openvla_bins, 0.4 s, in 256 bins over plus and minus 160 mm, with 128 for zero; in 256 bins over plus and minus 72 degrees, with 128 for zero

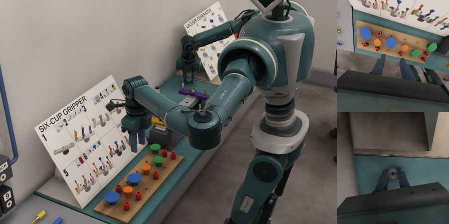R 99 -155 2266, 5 74 67, 97 11 -19, 26. L -98 105 1517, 1 86 50, 45 -45 77, 40. Base. Camera 1027, 0 -86 -50

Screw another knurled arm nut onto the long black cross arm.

128 125 126 128 128 128 1 128 128 128 128 128 128 92 128 128 128
